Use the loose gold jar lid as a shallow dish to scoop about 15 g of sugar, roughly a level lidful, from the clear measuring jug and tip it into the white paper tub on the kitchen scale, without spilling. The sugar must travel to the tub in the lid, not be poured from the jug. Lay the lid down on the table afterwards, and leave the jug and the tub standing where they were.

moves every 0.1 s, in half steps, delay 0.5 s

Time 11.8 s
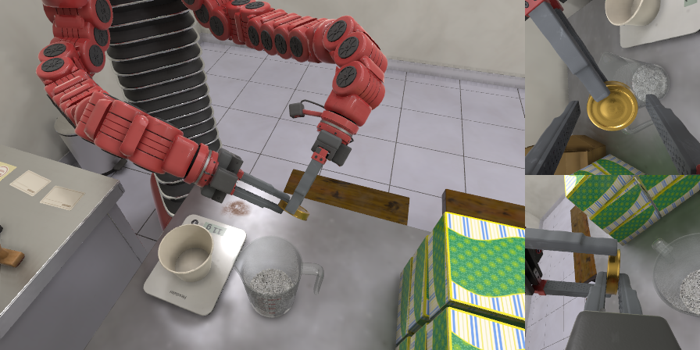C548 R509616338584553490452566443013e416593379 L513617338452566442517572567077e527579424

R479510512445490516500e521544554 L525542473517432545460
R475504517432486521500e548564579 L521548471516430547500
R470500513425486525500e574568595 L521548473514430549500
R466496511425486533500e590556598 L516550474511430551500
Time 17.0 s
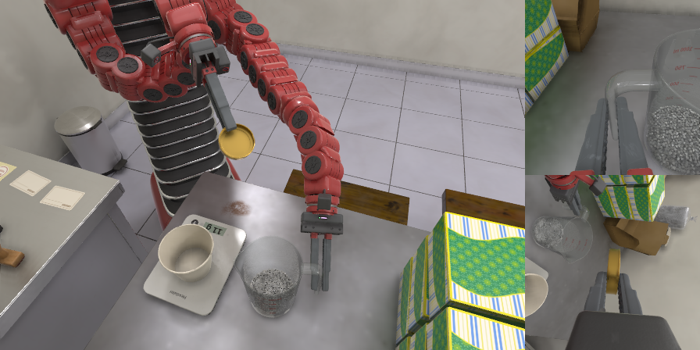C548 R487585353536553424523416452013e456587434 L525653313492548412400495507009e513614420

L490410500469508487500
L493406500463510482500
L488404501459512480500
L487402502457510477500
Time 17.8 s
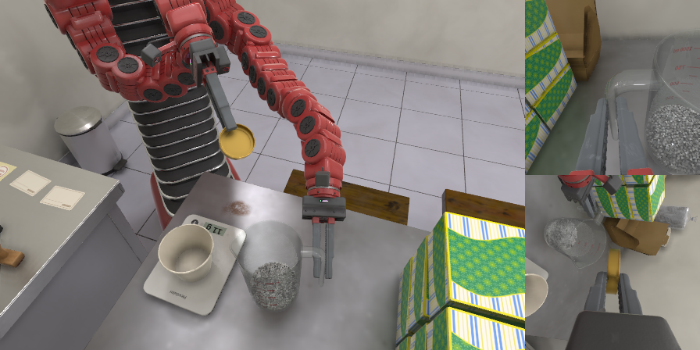C548 R487585353536554424523416452013e456587434 L525634313491533406401507512009e511617424

L486400515457510474500
L484398516457508474500
L484398519457508474500
L480396521459508473500
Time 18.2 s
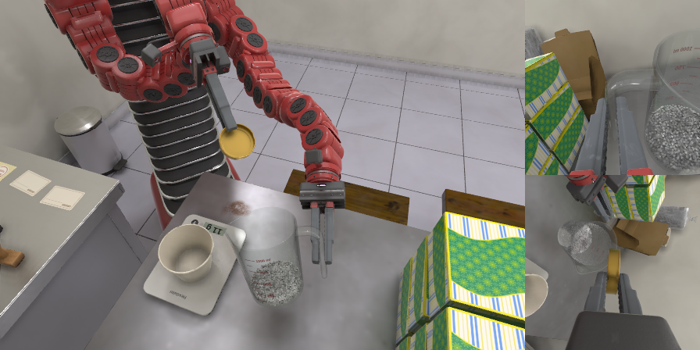C548 R487585353536554424523416452013e456587435 L523619313488511401404524514009e510622425

L482398523459508473500
L484406523462506473500
L484416523465504478500
L487434519473504482500
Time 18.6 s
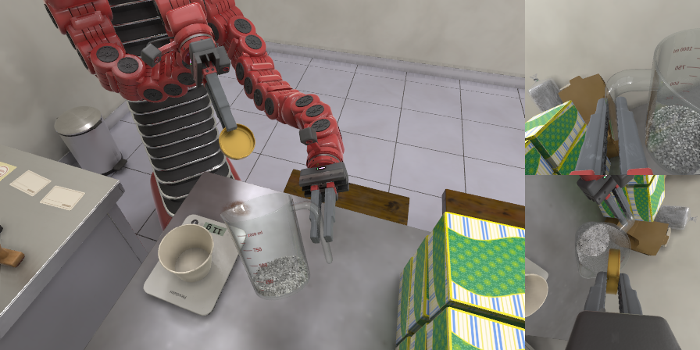C548 R487585353536554424523416452013e456587435 L521603315483490402410541511009e511623426

L489454515482502488500
L491472509488502494500
L495484506
hold
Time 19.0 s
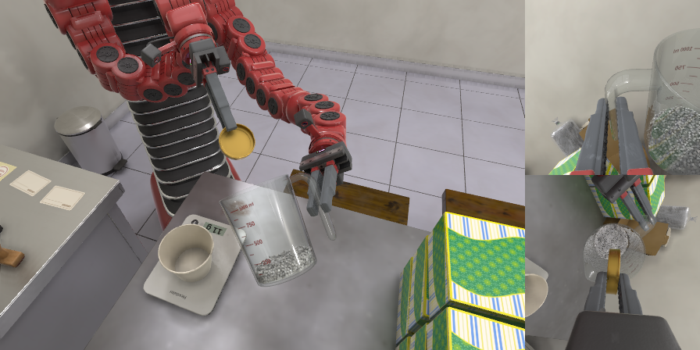C548 R487585353536553424523416452013e456587435 L519588318476472407418557504009e514620425

hold
hold
hold
hold
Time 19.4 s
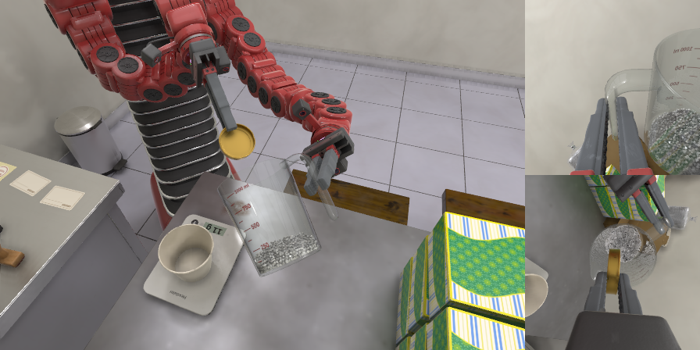C548 R487585353536553424523416452013e456587435 L518581320473465411422562499009e515619425

L495494503
hold
hold
hold
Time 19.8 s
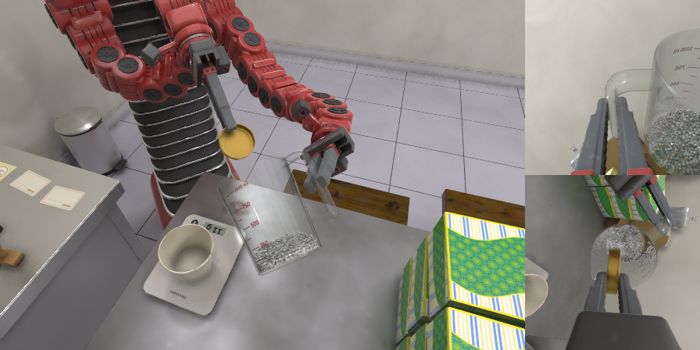C548 R487585353536553424523416452013e456587435 L518581320472464411422562499009e515619425

hold
hold
hold
hold
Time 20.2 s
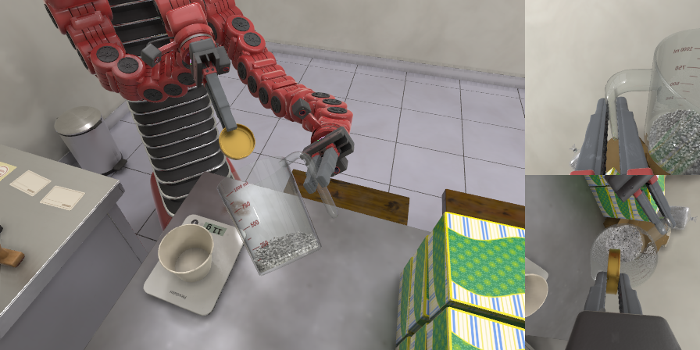C548 R487585353536553424523416452013e456587435 L518581320473464411422563499009e515619425

hold
hold
R502506489
R511514473
